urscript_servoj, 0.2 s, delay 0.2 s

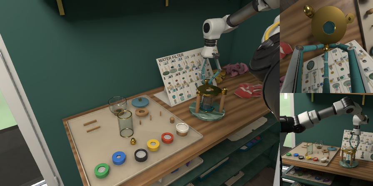R joints 39 123 -85 76 -50 61 132, 125 -795 153, 0 0 -100, 99 -15 0, 21, tips 0 -17 198, 14 8 198, -15 8 199. Torso joints 389. Base. Camera 197 157 575, 28 -84 -47, -95 -29 -6
servoj([0.6864, 2.1509, -1.4898, 1.3283, -0.8741, 1.0602, 2.3031])
rq_move(225)
set_thumb([0.000, -0.017, 0.198])
set_index([0.014, 0.008, 0.198])
set_middle([-0.015, 0.008, 0.199])
set_torso([0.389])
set_base([0.000, 0.000, 0.0000])

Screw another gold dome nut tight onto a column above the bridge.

servoj([0.5716, 2.1626, -1.4835, 1.3412, -0.7647, 1.0049, 2.8897])
rq_move(246)
set_thumb([0.000, -0.001, 0.192])
set_index([-0.008, -0.003, 0.189])
set_middle([0.008, -0.006, 0.188])
set_torso([0.390])
